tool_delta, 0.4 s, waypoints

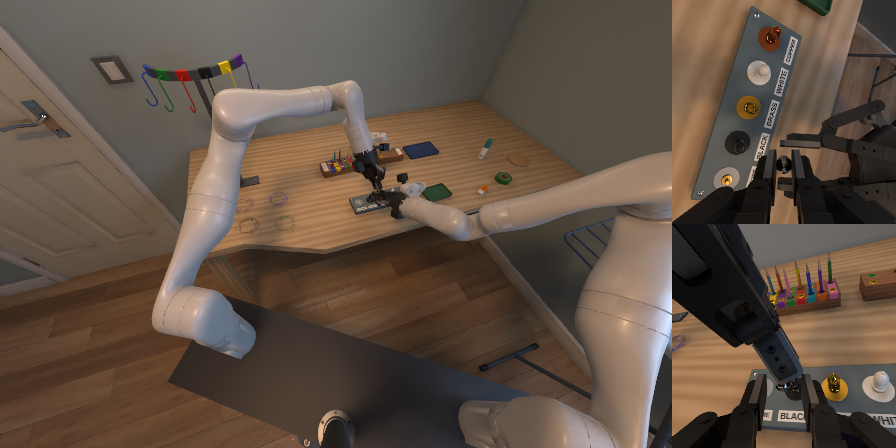R 161 622 589, -48 43 76, 88 26 41, 30. L 147 597 620, 40 89 -23, 53 -43 -73, 13. Camera 717, 0 81 59, 100 0 0

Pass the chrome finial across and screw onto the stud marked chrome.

R499500497 L495497491504503502487
